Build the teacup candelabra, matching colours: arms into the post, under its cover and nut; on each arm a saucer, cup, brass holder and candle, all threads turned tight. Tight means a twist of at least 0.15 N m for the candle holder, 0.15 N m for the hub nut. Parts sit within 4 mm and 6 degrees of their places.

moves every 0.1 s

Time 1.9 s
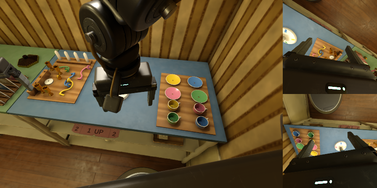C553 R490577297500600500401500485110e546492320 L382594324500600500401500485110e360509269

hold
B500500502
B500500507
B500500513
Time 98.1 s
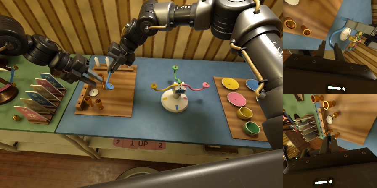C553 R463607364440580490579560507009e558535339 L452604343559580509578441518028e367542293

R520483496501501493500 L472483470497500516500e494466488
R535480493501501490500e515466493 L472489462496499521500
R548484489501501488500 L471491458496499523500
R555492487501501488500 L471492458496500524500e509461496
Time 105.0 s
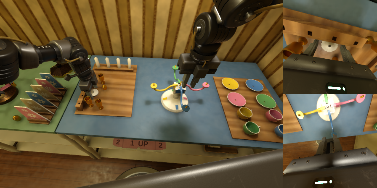C553 R543594329500600500600500501022e600501318 L431651364500600500506500600072e405552317

L500500500500500500460
L500500500500500500460
L500500500500500500490
L500500500500500500490
L500500500500500500490
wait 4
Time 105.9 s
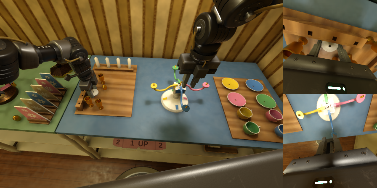C553 R543594329500600500600500501022e600501318 L431651365500600500506500600053e405552317

L503492500
L505483501
L505473501
L506466500500502500500
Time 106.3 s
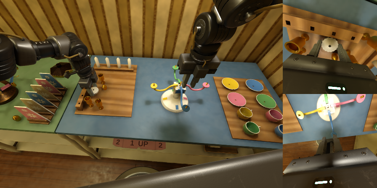C553 R543594329500600500600500501022e600501318 L432645365500600500506500600053e405548316

L511460497500509500500
L518457493500517500500
L527457490500524500500
L532459487499529500500e516464499
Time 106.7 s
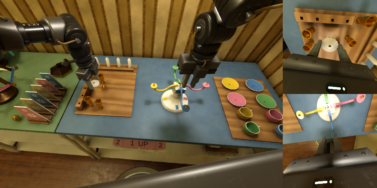C553 R543594329500600500600500501022e600501318 L440628362500600501528499596053e406535316

L534460487499531500500
L533461488500530500500
L528468489500525500500
L522475491500519500500
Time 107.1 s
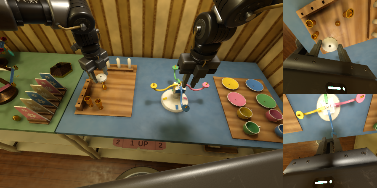C553 R543594329500600500600500501022e599501318 L453612357500600500565500576053e412522314

L512486495500511500500
L504495499
hold
hold
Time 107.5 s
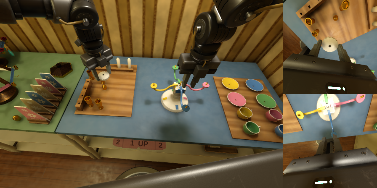C553 R543594329500600500600500501022e600501318 L456608356500600500572500569053e415519314

L500500500500500500500 B500500499
B500500492
B500500479
B500500463
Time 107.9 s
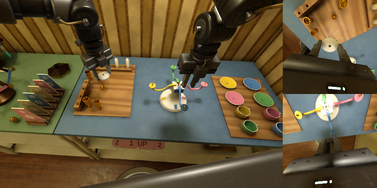C553 R543594329500600500600500501022e600501318 L456608356500600500573500569053e415519314

R503500499 B500500450
L503499500 B500500441
B500500434
L501500500 B500500430
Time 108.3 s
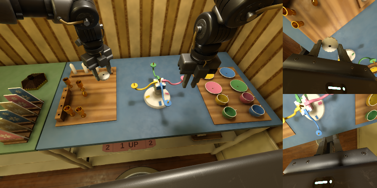C553 R543594329500600500600500501022e600501318 L456608356500600500573500569053e415519314

B500500430
R500500500 B500500432
B500500439
B500500448
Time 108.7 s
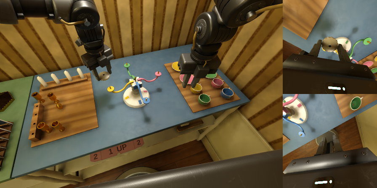C553 R543594329500600500600500501022e600501318 L456608356500600500572500569053e415519314

L499499499 B500500461
B500500475
R497499500 B500500489
L497500500
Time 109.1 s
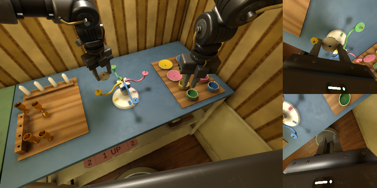C553 R543594329500600500600500501022e600501318 L456608356500600500572500569053e415519314

R498500500
hold
hold
hold
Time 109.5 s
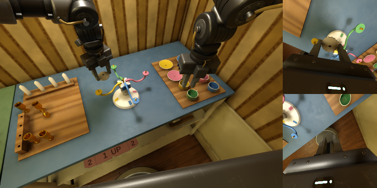C553 R543594329500600500600500501022e600501318 L456608356500600500572500569053e415519314

L515498494500512500500
L530497489500524500500
L543496485500532500500
L547496484500535500500
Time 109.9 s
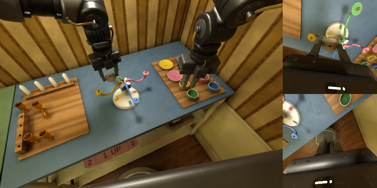C553 R543594329500600500600500501022e600501318 L467607352500600500589500545053e422517314

L542497485500532500500
L531498488500524500500
L516498494500513500500
L505499498
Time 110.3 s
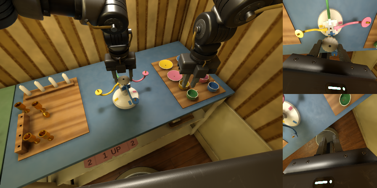C553 R543594329500600500600500501022e599501318 L480606347500600500599500511053e432514314

hold
hold
L497504510
L494508520
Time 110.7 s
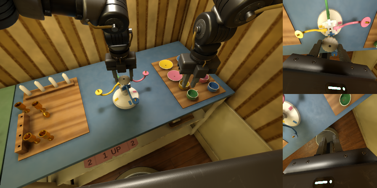C553 R543594329500600500600500501022e600501319 L480607349500600500599500511053e432515315

L493510523499499500500
L494510520
L496509512
L498507504
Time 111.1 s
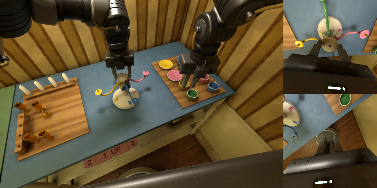C553 R543594329500600500600500501022e600501318 L478611357500600499599500511053e435520316

L499507500
L500509499
L500512500
L500513500
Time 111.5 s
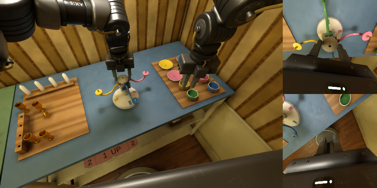C553 R543594329500600500600500501022e600501318 L478615357500600499599500511053e435522317

L500509500
hold
hold
L500501500500500500511
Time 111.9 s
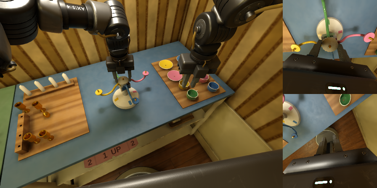C553 R543594329500600500600500501022e600501319 L478617357500600500599500511053e435524318

hold
hold
hold
L500490500
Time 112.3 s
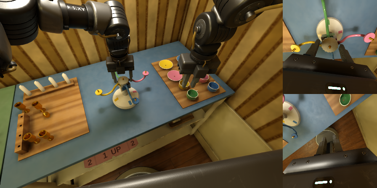C553 R543594329500600500600500501022e600501318 L478618357500600499599500511064e435524317

L500473499500498500500e500480494
L489467496500495500500e487476492
L469476490500490500500e466481492
L453489486500486500480e451489492
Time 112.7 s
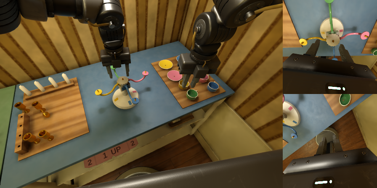C553 R543594329500600500600500501022e599501319 L472607355500600500598500519064e428516315

L447496484500486499500e447492490
L447498484500487500500
L448499484499487500500
L449499483499486500500
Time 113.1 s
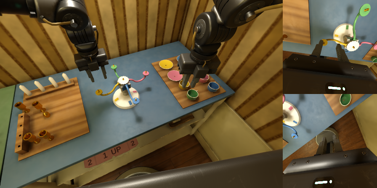C553 R543594329500600500600500501022e600501318 L450606349500600500592500538044e407514310

L449500484500487500500
L448500484500487500500
L448500484500487501500
L448500484500487501500e462499475
